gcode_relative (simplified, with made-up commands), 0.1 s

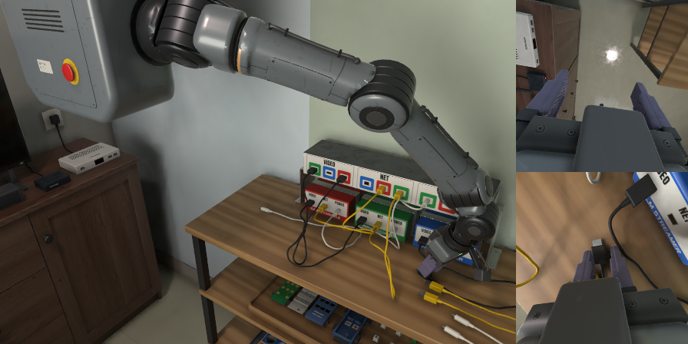R 368 -626 28, 16 37 -91, 91 -42 -1, 26. L 360 370 359, 0 0 -100, 0 -100 0, 94. Base. Camera -471 -782 704, 69 55 -46, 60 -80 -5

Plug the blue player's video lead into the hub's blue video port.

T1 G91 G1 X-1.0 Y0.9 Z0.3 A0.0 B0.0 C0.0 S31.5
